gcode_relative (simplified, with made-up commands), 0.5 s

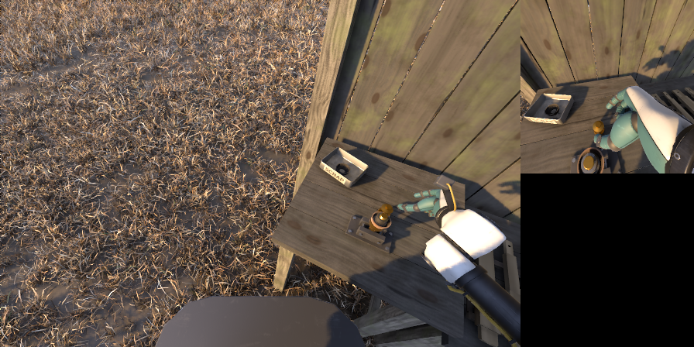R 424 -433 168, 51 31 -80, 52 -85 0, 38, tips 15 10 124, 15 83 126, 7 44 74, -10 40 66, -21 39 60. Base. Camera 66 -5 737, 63 1 -78, 1 -100 0

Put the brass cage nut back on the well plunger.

G91 G1 X34.4 Y-15.5 Z-25.6 A-4.6 B6.4 C18.7 S37.8
